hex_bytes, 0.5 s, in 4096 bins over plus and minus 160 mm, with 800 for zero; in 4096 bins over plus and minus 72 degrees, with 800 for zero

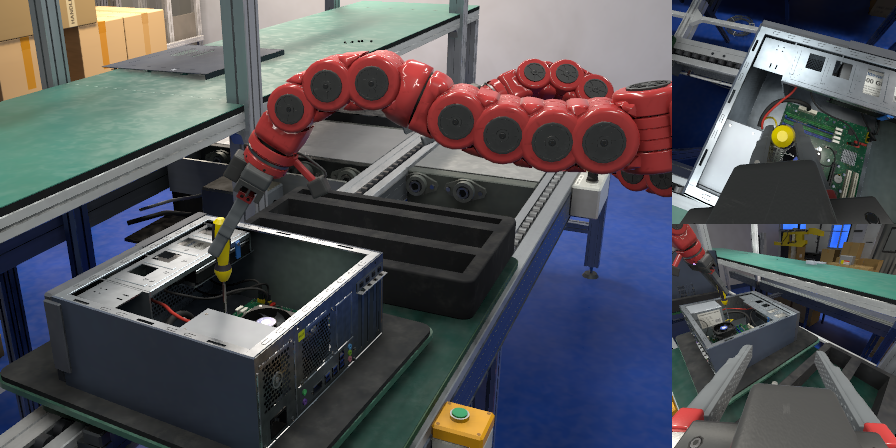R 144 391 1376, -91 32 -28, -28 4 96, 80. L -172 446 1018, -51 86 5, 9 0 100, 23. Camera 1518, -1 38 92, 100 1 0

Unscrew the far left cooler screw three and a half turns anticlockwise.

7FD8077FA7FF8008000007BE7DD7AE90983D5DFFFF
